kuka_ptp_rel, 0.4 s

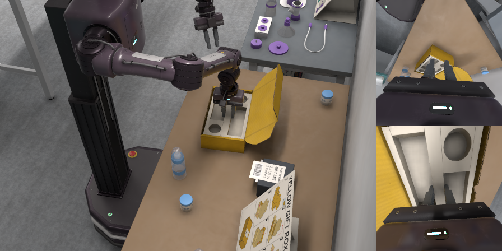R joints 90 7 -118 82 -62 3 77, 462 -3 65, -1 0 -100, -100 0 1, 24. L joints 90 97 -102 136 -55 3 69, 357 245 196, 24 -42 -88, 85 52 -2, 24. Torso joints 792. Base. Camera 662 -1289 1456, -18 64 -74, 98 21 -6

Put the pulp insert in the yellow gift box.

R: PTP_REL {A1 -4.58, A2 -1.75, A3 -2.09, A4 -4.74, A5 3.00, A6 -1.81, A7 -2.16}
R: GRIP(15.8)
L: PTP_REL {A1 -0.01, A2 0.03, A3 -0.01, A4 0.06, A5 0.01, A6 -0.04, A7 0.01}
